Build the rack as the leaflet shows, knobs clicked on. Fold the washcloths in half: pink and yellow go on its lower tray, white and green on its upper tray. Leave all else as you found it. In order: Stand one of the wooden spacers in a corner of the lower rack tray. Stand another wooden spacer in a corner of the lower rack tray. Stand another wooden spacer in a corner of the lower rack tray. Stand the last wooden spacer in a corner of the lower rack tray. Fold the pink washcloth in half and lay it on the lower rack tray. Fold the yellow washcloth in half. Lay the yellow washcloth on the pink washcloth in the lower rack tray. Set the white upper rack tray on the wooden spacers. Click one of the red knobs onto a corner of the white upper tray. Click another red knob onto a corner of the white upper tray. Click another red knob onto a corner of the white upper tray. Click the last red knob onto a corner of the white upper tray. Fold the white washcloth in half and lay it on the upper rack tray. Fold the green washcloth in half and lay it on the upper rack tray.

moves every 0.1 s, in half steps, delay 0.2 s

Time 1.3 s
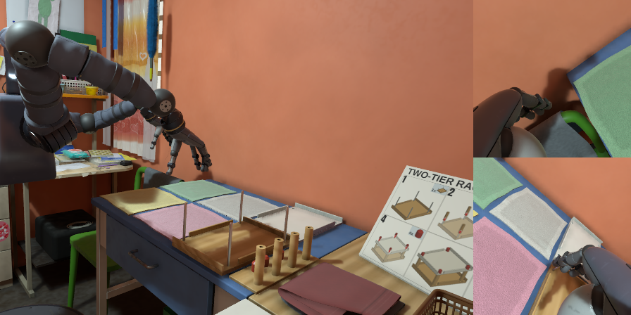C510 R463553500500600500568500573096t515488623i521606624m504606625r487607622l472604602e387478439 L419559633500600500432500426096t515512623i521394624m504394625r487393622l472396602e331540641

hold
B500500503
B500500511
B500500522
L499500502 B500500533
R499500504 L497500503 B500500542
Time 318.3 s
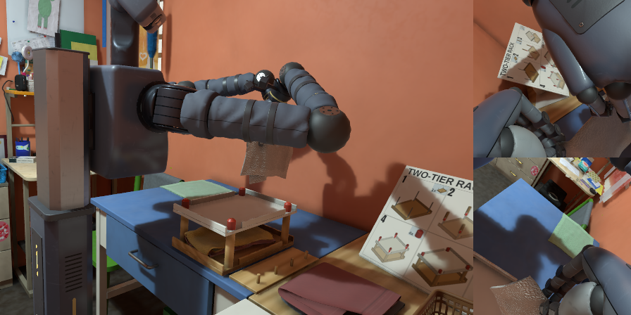C510 R516530507504600496430506571000t514536625i520552626m504551627r487549623l472550610e543510422 L538529528504600496429505571000t515466624i522452625m504454625r487453622l472451609e450497578

R519498454497500497500 L519500454497500497500e521496470
R515498463 L515500463
R511498472 L512498474
R508500481 L508498481
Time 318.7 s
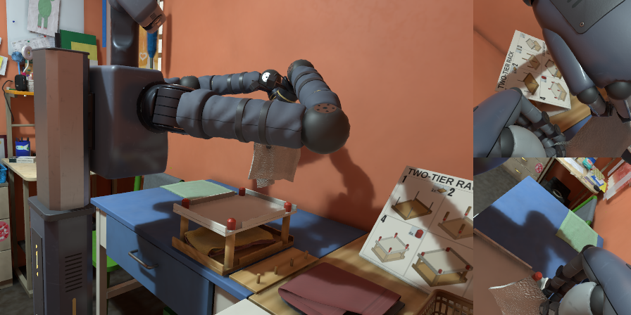C510 R521530495506600495430508571000t514536625i520552626m504551627r487549623l472550610e539509411 L543529516505600495429507571000t515466624i522452625m504454625r487453622l472451609e454493571

R505500488 L505500488
hold
R499500498 L500500500
hold
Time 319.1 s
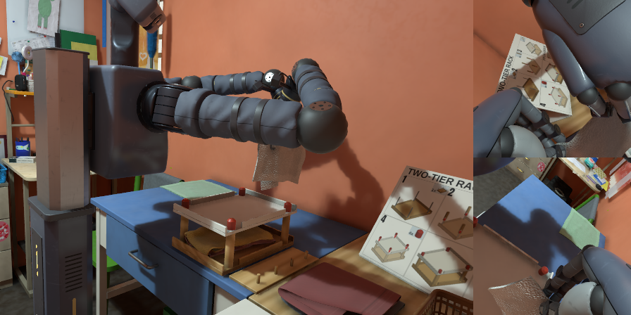C510 R523529491506600494430508571000t514536625i520552625m504551627r487549623l472550610e536508406 L545529512505600494429508570000t515466624i522452625m504454625r487453622l472451609e457493567

hold
hold
hold
hold
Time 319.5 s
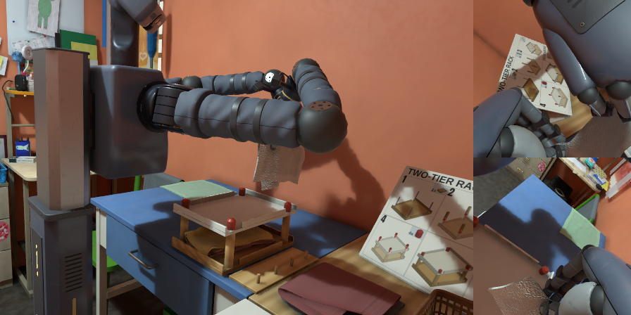C510 R523530490506600494430508571000t514536625i520552625m504551627r487549623l472550610e536508406 L545529512505600494429508570000t515466624i522452625m504454625r487453622l472451609e457493567

hold
hold
hold
hold
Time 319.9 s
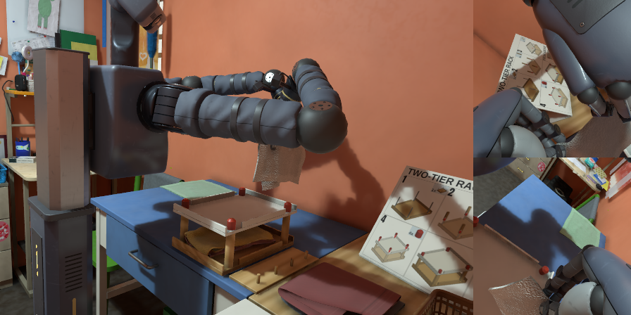C510 R523530490506600494430508571000t514536625i520552625m504551627r487549623l472550610e536508406 L545529512505600494429508570000t515466624i522452625m504454625r487453622l472451609e457493567

B497500500
B486500500
R498498499 B471500500
R492496494499500498500 B458500500
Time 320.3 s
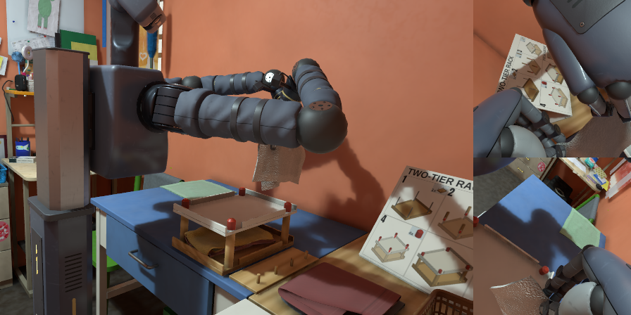C510 R523530490506600494430508571000t514536625i520552625m504551627r487549623l472550610e536508405 L545529512505600494429508570000t515466624i522452625m504454625r487453622l472451609e456493567

R489494490 B449500501
B446500501
B449500500
B457500500
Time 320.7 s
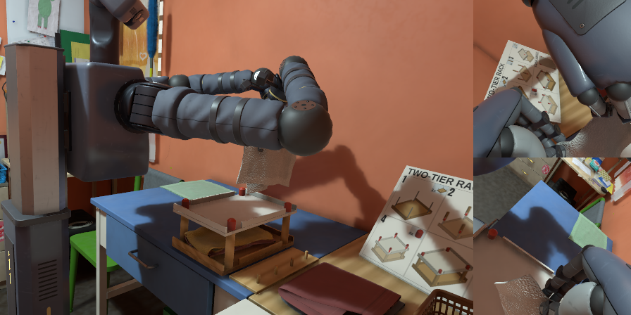C510 R514530481506600493430509570000t514536625i520552625m504551627r487549623l472550610e524508394 L536529502505600494429508570000t515466624i522452625m504454625r487453622l472451609e444493555

B469500500
B484500500
hold
hold
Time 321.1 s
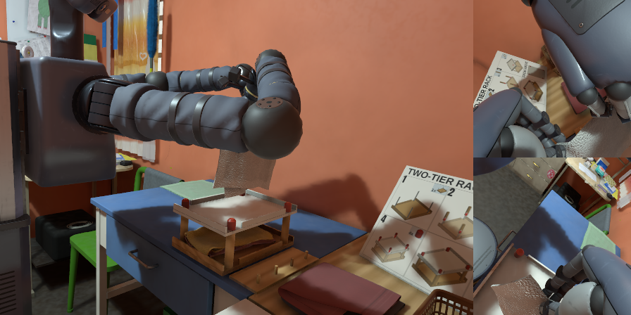C510 R497529464507600494430509570000t514536625i520552625m504551627r487549623l472550610e511508381 L519528485506600495429508570000t515466624i522452625m504454625r487453622l472451609e431493542

hold
hold
hold
hold
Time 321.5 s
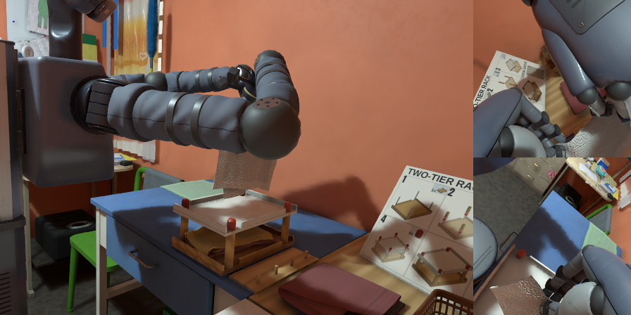C510 R497530465506600494430509570000t514536625i520552625m504551627r487549623l472550610e510508380 L519529486505600494429508570000t515466624i522452625m504454625r487453622l472451609e430493541

hold
hold
hold
hold
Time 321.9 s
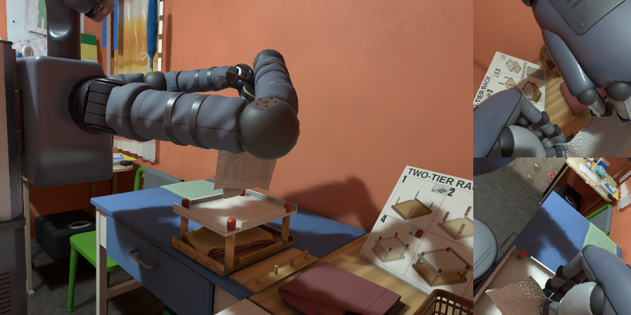C510 R497529464506600494430509570000t514536625i520552625m504551627r487549623l472550610e510508380 L518529485506600494429508570000t515466624i522452625m504454625r487453622l472451609e430493541

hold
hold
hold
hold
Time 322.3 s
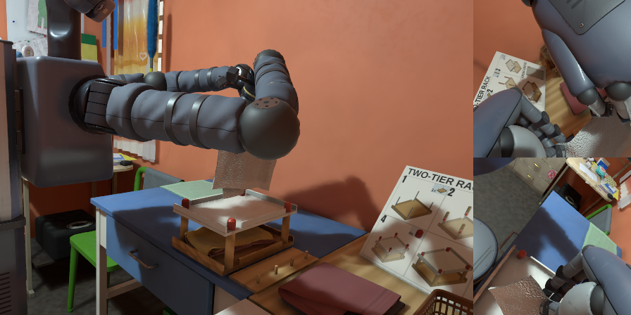C510 R497529464506600494430509570000t514536625i520552625m504551627r487549623l472550610e510508380 L519529485506600494429508570000t515466624i522452625m504454625r487453622l472451609e430493541

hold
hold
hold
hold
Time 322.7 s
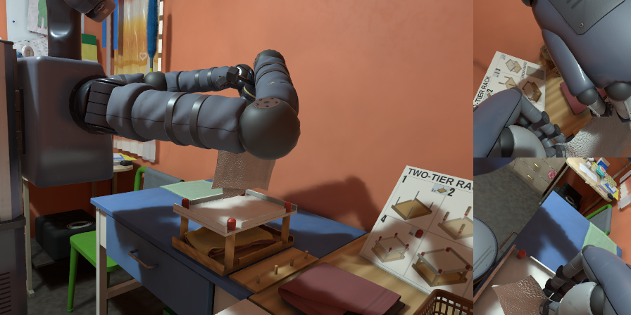C510 R497529464506600494430509570000t514536625i520552625m504551627r487549623l472550610e510508380 L519529485506600494429508570000t515466624i522452625m504454625r487453622l472451609e430493541

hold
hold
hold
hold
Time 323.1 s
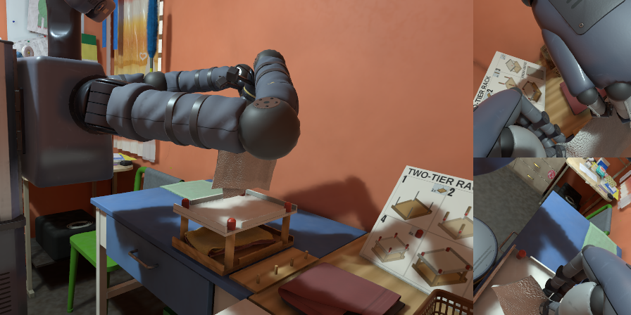C510 R497529464506600494430509570000t514536625i520552625m504551627r487549623l472550610e510508380 L519529485505600494429508570000t515466624i522452625m504454625r487453622l472451609e430493541

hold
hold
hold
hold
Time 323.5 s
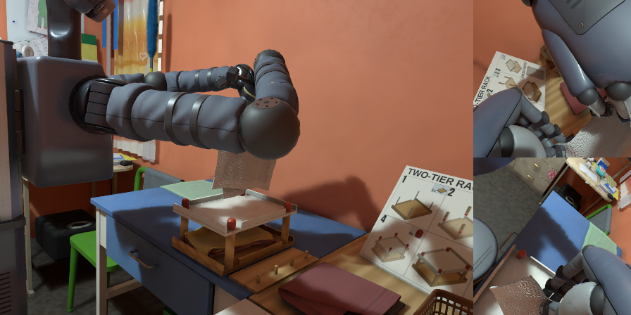C510 R497529464506600494430509570000t514536625i520552625m504551627r487549623l472550610e510508380 L519529485506600494429508570000t515466624i522452625m504454625r487453622l472451609e430493541

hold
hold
R502504499 L502502499
R503508497498500499500 L503506497499500498500
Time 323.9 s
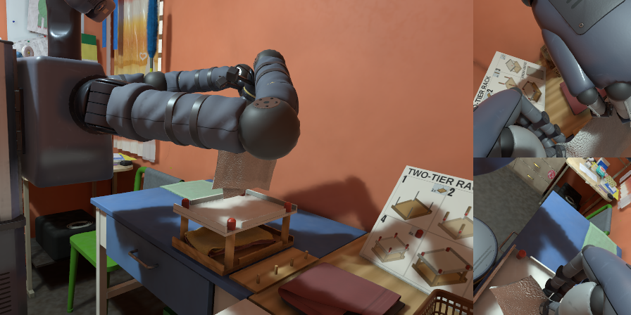C510 R497529464506600494430509570000t514536625i520552625m504551627r487549623l472550610e510508380 L519529485506600494429508570000t515466624i522452625m504454625r487453622l472451609e430493541

R507516494497500497500 L507514494497500497500
R510524491495500495500 L509520494495500495500
R512526491494500493500 L511522493495500495500
R512526491494500493500 L513520493494500493500
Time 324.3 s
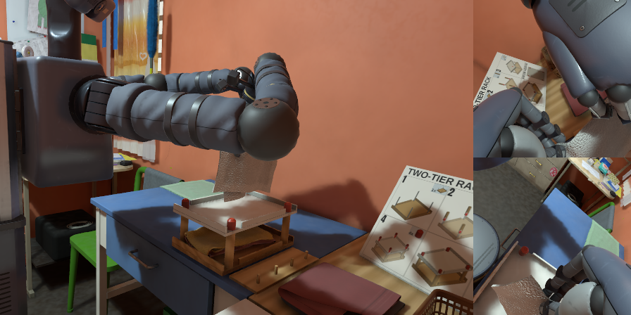C510 R498532463507599492430511570000t514536625i520552625m504551627r487549623l472550610e510509379 L520530485507600493429510570000t515466624i522452625m504454625r487453622l472451609e430495541

R510526491495500495500 L512520491494500493500
R510526491495500495500 L510522491494500493500
R509528494494500493500 L511526493494500493500
R505530497494500493500 L507528496495500495500
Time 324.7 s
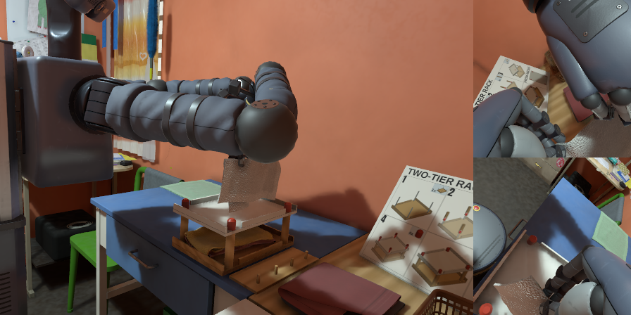C510 R501537461512599488430517570000t514536625i520552625m504551627r487549623l472550610e509509378 L522535483511599489430516570000t515466624i522452625m504454625r487453622l472451609e431499541

R502530499494500493500 L502530499495500495500
R497530503495500495500 L497530503494500493500
R491528506495500495500 L492528508494500493500
R488526511494500493500 L489526513495500495500e482520525
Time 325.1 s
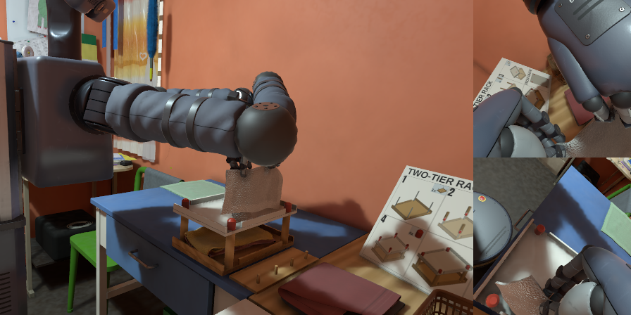C510 R502545460517597483431524569000t514536625i520552625m504551627r487549623l472549610e509510378 L524542481516597484431522569000t515466624i522452625m504454625r487453622l472451609e431505542

R485522514497500495500 L484522517495500495500e484514527
R485518514497500495500 L482520517495500495500
R483516515495500495500 L480518518495500495500
R479516516495500495500 L478516518495500495500
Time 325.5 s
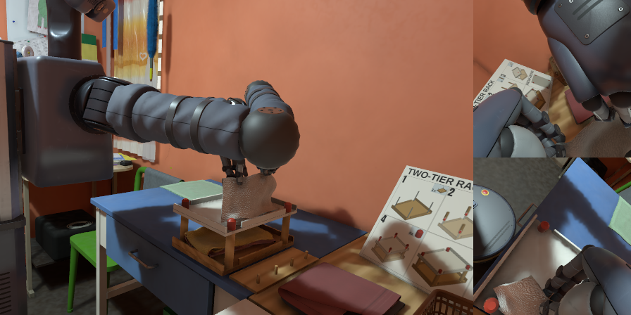C510 R500550463520596480432529568000t514536625i520552625m504551627r487549623l472549610e510512381 L521548484520596480432528568000t515466624i522452625m504454625r487453622l472451609e427510547

R478518518495500495500 L478516520495500495500
R478516518497500495500 L478516520497500497500
R482514517497500497500 L480516520497500497500
R483512515497500497500t507545475i498477488m501484491 L480516520497500497500
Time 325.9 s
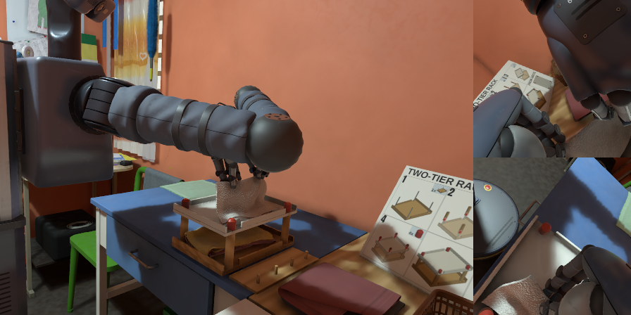C510 R496554466524594476433534566000t514536625i520552625m504551627r487549623l472549610e513514387 L517551488523594477433533566000t515466624i522452625m504454625r487453622l472451609e422515554

R483512515497500497500 L480516520495500497500
R481512515497500497500 L480514518495500497500
R481516515497500497500 L480516518497500497500
R479518516497500497500e508506529 L480518520497502497500
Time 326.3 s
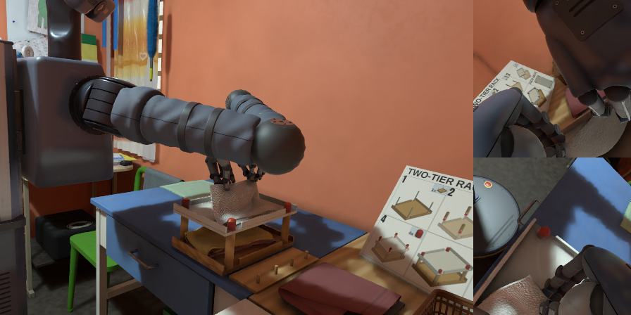C510 R492557470526593474434537566000t514536625i522552625m504551627r487549623l472549610e515517393 L513555492526593474434537565000t515466624i522451625m504454625r487453622l472451609e417519559

R481518515497500497500e508504529 L480520518497502497500
R483516515497500497500 L482522517497500497500
R483516513497500497500 L482522517e477514514
R485516512497500497500 L482520517498500499500e477510514
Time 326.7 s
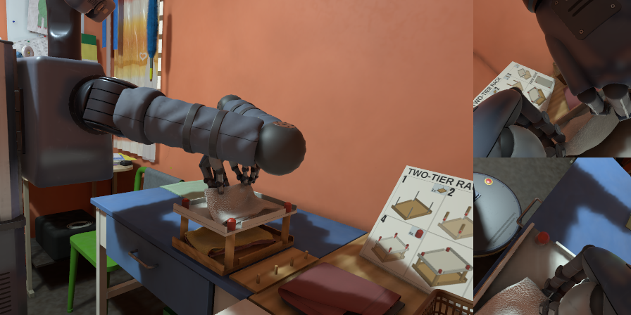C510 R488561473529591471435541565000t514536625i522551625m504551627r487549623l472549610e517518399 L508559496528592472435540565000t515465624i522451625m504454625r487453622l472451609e411524563

R485518512 L484520517497500497500e476516512
R483520513498500499500 L483524515e479524508
R485522512 L483524515e479522508
R487522512 L485524514e479518508
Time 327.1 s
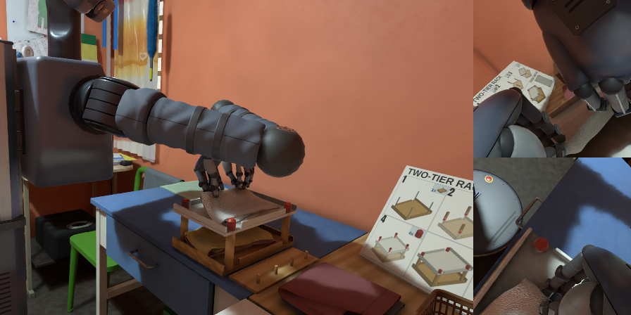C510 R485565476531590470436543564000t514536625i522551625m504551627r487549623l472550610e518520405 L505564499530590470436543564000t515465624i522451625m504454625r487453622l472451609e406527566

R488520509 L489522513e485516504
R489518507 L490520509e486512504
R493514506 L494514508500500500500
R495508503 L497508505
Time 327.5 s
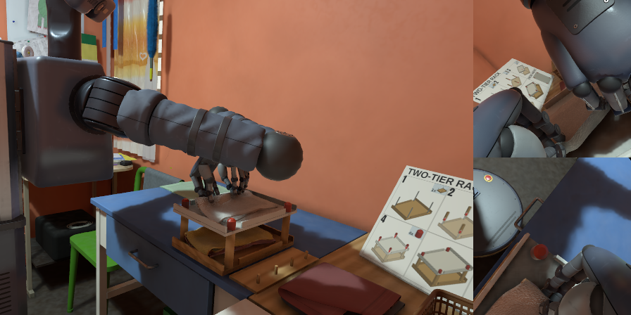C510 R482569479531590469436544563000t514536625i522551625m504551627r487549623l472550610e519523409 L501569502530590470436543564000t515465624i522451625m504454625r487453622l472451609e402532567

L499504502
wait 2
Rt506544476i497477489 Lt505461481
R500498500502502501500t505534484i498485493m500491494r500502499l499503500 L501500502502500501500t503470487i498515492m501504496r500496500l499496501
Rt502512495i499501498m500504498r501506498l499508500 L501498502t501490497i499496500m500492500r500490500l499490501
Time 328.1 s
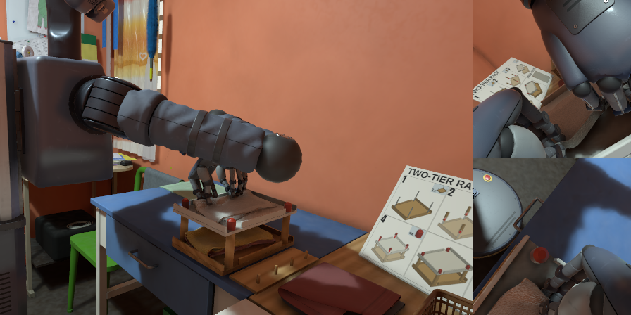C510 R481571479531590469436544563000t514536625i522551625m504551627r487549623l472550610e518524411 L501570502530590470436543564000t515465624i522451625m504454625r487453622l472451609e401533567

R501498498t501496499i499514501m500511498r500511499l499515501 Lt500504500i500492499m500485500r500486501l500485500
R499496498t501492499i499513500m501513499r501509499l500512500 L502498499t500507501i501486500m500486500r500491499
R500496500t501490500i499511499m500511499r501511500l501507499 L502496499t500510501i501487499m500488500r500492499
Rt500494500i500503499m500505500r500506500l501505499 L499496498t500505501i500492500m500495500l501496500
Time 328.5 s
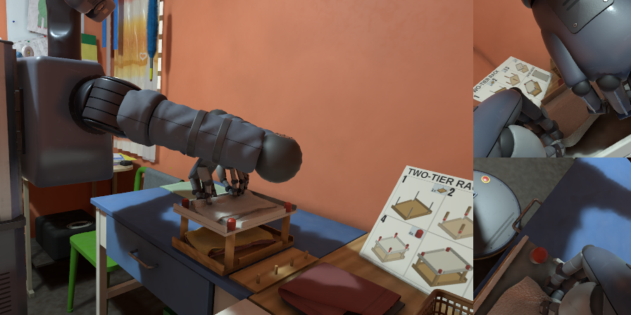C510 R481571479530590470436543564005t514537624i521557625m504557625r487556621l471558610e518524410 L501570503530591471436542564002t515463623i521445626m504445625r487444622l472442610e401532567

R501496502t500497500i500502500m500503500r500506500l501505500 L498496499t500503500i500497500m500497500r500494500l500496500
R500492500502500501500t500496500i500503500m500503500r500505500l500507500 L500492500501500502500t500504500i500497500m500496500r500493500l500493500
R500490500i500503500r500504500 L500488500503500503500
R500486500501500502500 L499486498i500498500
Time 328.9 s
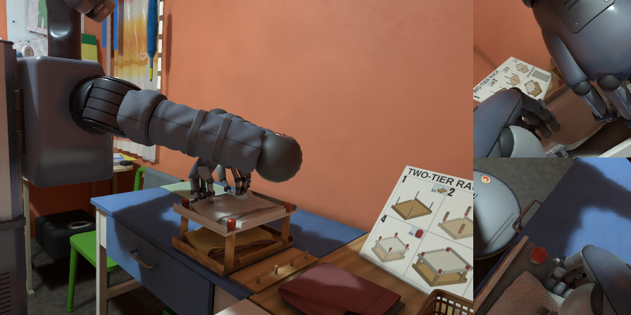C510 R481570479530590470436543564023t515528624i521566625m504566625r488565621l473566609e518524410 L501569503530591471436542564022t515472624i521434625m504435625r487436621l472434609e401532568

R500482500501500502500t500498500i500502500m500502500r500502500l500502500 L499482498t500502500i500498500m500498500l500498500
R498478501503500503500 L500476500503500503500
R498474501506500507500t500497500i500503500m500503500r500503500l500502500 L499470502506500507500t500503500i500497500m500498500r500498500l500497500
R499462502511500512500r500502500l500502500 L497460503511500510500
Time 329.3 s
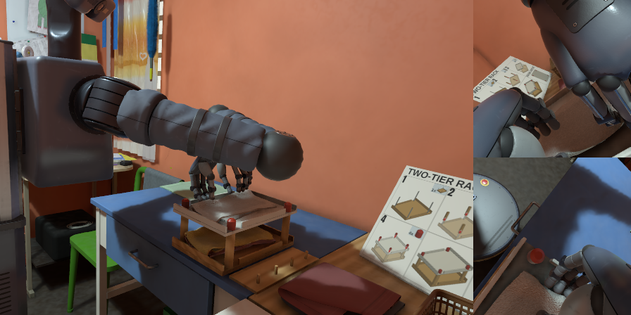C510 R481567479529591471436541565030t515524624i521569625m504569625r488570621l473572609e519523409 L501566503528592472435540565029t515475624i521431625m504430625r487430621l472428609e402529568

R497450503516500514500t500497500i500502500r500502500l500502500 L493452506514500513500t500503500i500498500m500498500r500497500e514434505
R497446505517500516500l500502500 L487452514514500513500e506434507
R497450505517500518500i500501500m500501500r500501500 L481456522512500513500i500499500m500498500l500499500
R498458507517500516500 L477462529512500513500
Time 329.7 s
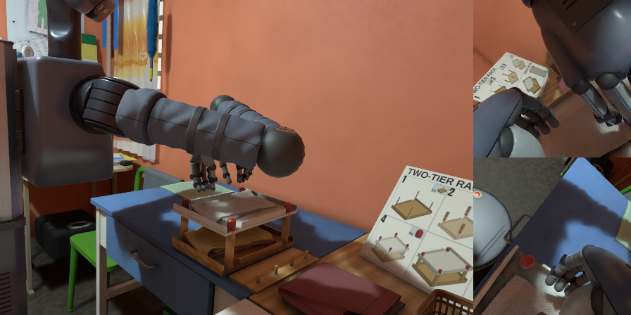C510 R481560480523595477433532567035t515522624i521572625m504572625r488572621l473574609e518520405 L500559504523595478433532567034t515478624i521428625m504429625r487428621l472426609e405518569

R500464506514500515500t500499500i500501500m500501500r500501500l500501500 L473464532512500513500t500501500i500499500r500499500l500499500
R499466504514500515500 L473466532512500513500
R499468504514500513500i500501500m500501500r500501500 L473466532511502512500t500501500i500499500m500499500l500499500
R499472502511500512500 L477468529511502512500
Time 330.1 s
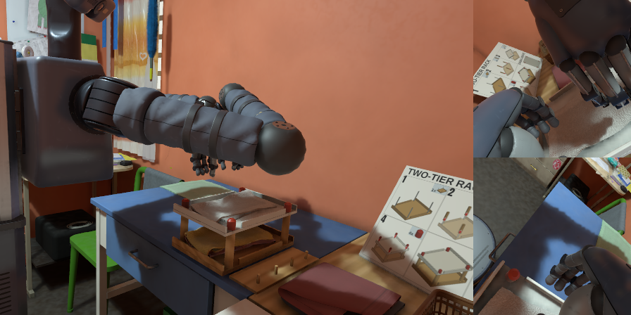C510 R480549482509599491430513570038t515521624i521573625m504573625r488574622l473576609e517518399 L495549510512599488430517569037t515479624i521427625m504426625r487426621l472425609e403508571

R499476502509500510500 L480474526511500510500
R501484502506500509500 L486482518508500506500
R501492502505500505500 L490488511503500505500e494482502
R501496502
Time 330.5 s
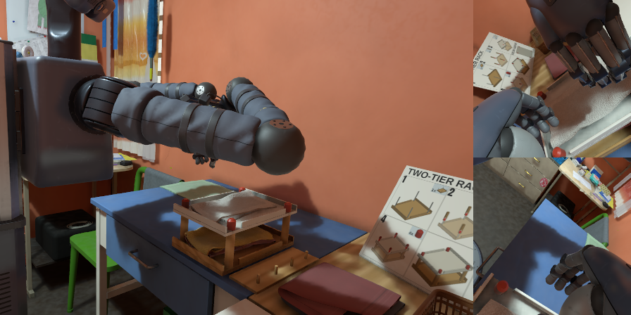C510 R479543483500600500429500571039t515520624i521574625m504574625r488575622l473576609e516517395 L489543517504600496429505571039t515480624i521426625m504426625r487426621l472424609e401501572

hold
hold
hold
B501500501
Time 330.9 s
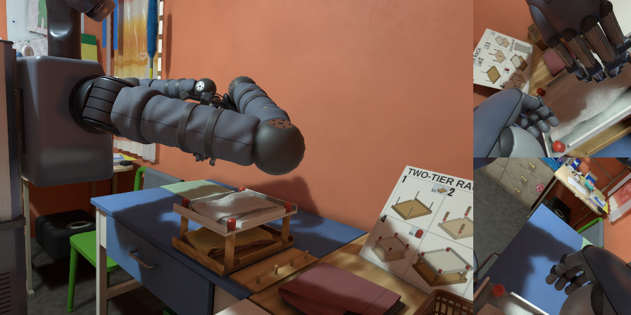C510 R479542483498600503429497571039t515520624i521574625m504574625r488575622l473576609e516517394 L488541518502600498429503571039t515480624i521426625m504426625r487426621l472424609e400499572

B508500503
B521500507
B536500511
B547501515
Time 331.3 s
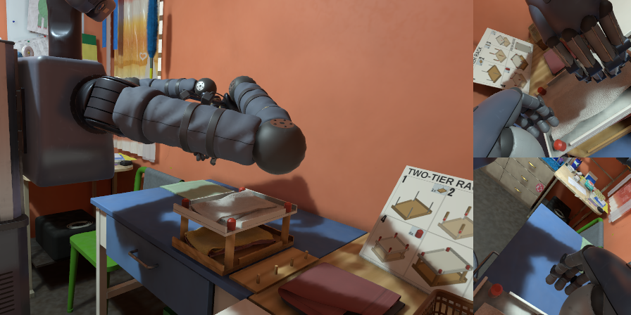C510 R479541484498600503429497571039t515520624i521574625m504574625r488575622l473576609e517517395 L488541519502600498429503570039t515480624i521426625m504426625r487426621l472424609e401499573

B554501517
B556501517
B553501516
B546501515
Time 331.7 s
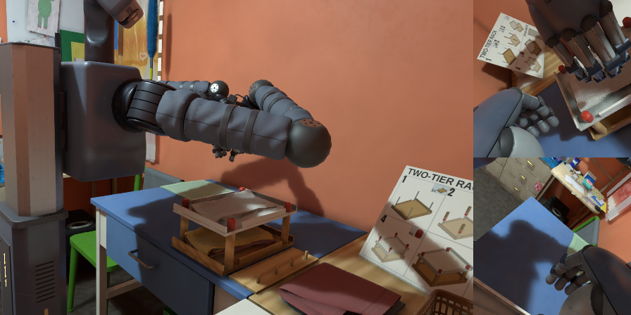C510 R494542506498600502426497567039t515520624i521574625m504574625r488575622l473576609e532517415 L501541541502600498426503567039t515480624i521426625m504426625r487426621l472424609e409499587

B535500510
R497498497500500500500 B521500505
hold
hold
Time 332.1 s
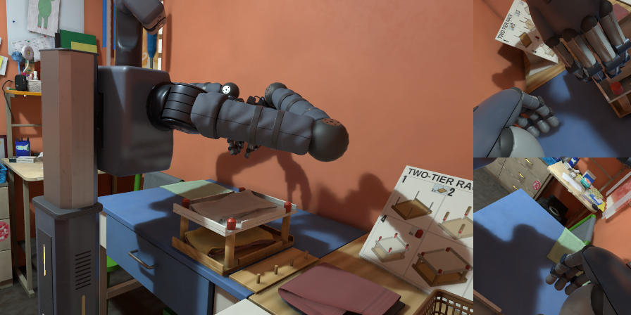C510 R504542523498600502423497564039t515520624i521574625m504574625r488575622l473576609e548517436 L510542559502600497423503564039t515480624i521426625m504426625r487426621l472424609e417499603

hold
hold
hold
hold
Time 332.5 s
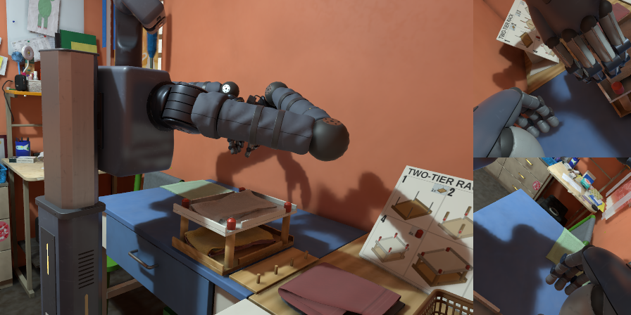C510 R504541523498600502423497564039t515520624i521574625m504574625r488575622l473576609e549517438 L509541558502600498423503564039t515480624i521426625m504426625r487426621l472424609e418499604

hold
hold
hold
hold
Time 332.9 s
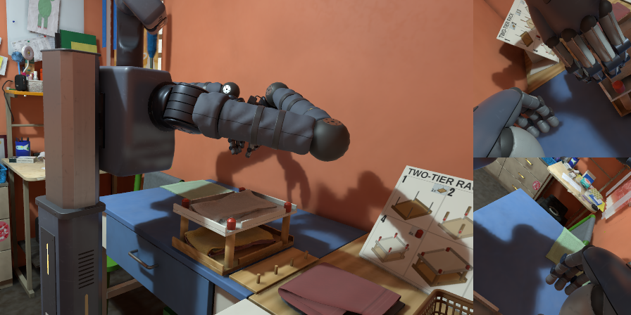C510 R504541523498600502423497564039t515520624i521574625m504574625r488575622l473576609e549517438 L510541559502600498423503564039t515480624i521426625m504426625r487426621l472424609e418499604

Rt502500501i500502501
Rt522510500i501512501m500509502r500503501
Rt545532489i503540493m500532503r499515502l497507499
Rt550552472i505557480m500553495r497545494l493521495
